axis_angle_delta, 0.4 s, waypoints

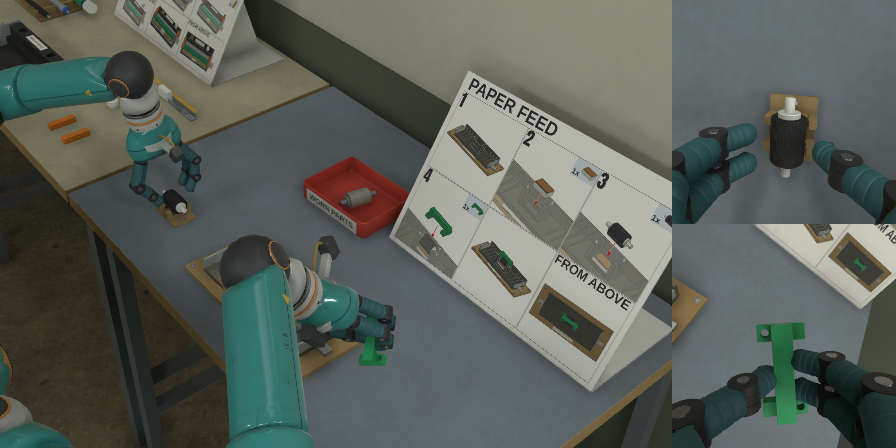R 559 -275 152, 64 -4 -77, 49 -75 45, 7, tips 0 -12 144, 12 12 145, -12 12 146. L 535 256 54, 17 -1 -98, -98 -8 -17, 39, tips 0 29 145, 12 -27 146, -12 -27 146. Base. Camera 91 -880 957, 44 64 -63, 83 -56 1

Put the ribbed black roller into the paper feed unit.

right position: 0.0 0.0 0.1; gripper: 0.0; thumb: 0.0 2.5 -1.4; index: 0.0 -2.5 -1.3; middle: 0.0 -2.4 -1.2
left position: 0.1 -0.1 -1.5; rotation: 0.94 0.31 0.17 1.6; gripper: 3.0; thumb: 0.0 -0.5 0.0; index: 0.0 0.3 0.0; middle: 0.0 0.4 0.0
